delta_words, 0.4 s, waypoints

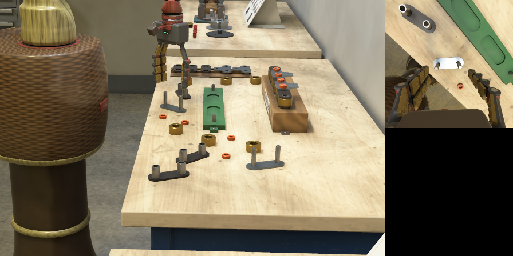R -54 528 1895, 0 100 0, 75 0 -66, 89. Base. Camera 623, 0 34 94, 100 -1 0

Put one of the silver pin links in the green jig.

R left 2 down 16 tipaway 0 B500501500
